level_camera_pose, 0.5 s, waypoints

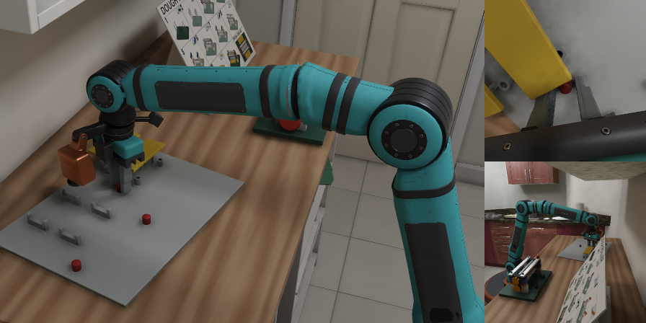R -209 779 1082, 0 100 0, 72 0 -69, 27. Camera 807, 3 55 84, 100 -6 0
R448695520500600500572500431027

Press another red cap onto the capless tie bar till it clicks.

R448696520500600500572500431000
